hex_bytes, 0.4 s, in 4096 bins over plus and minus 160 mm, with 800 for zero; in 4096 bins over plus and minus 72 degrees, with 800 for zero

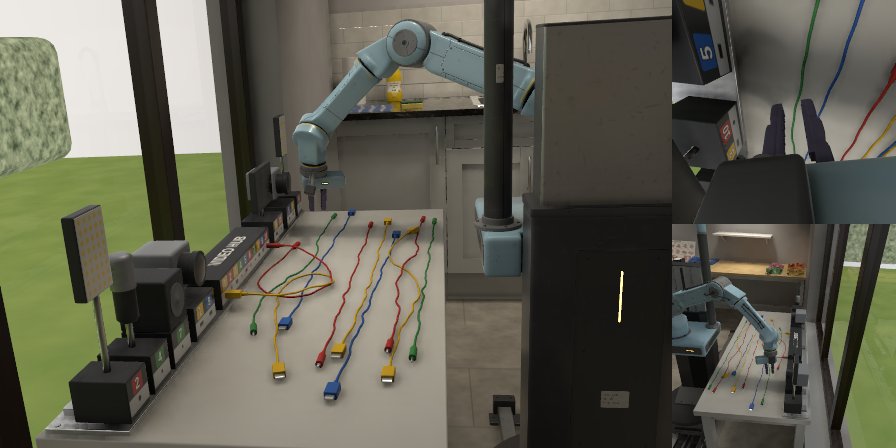R -79 395 1654, -6 98 21, 99 3 15, 18. Base. Camera 469, -2 26 97, 100 6 0

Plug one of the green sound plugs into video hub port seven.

CC79F491C78880A998C04800800800
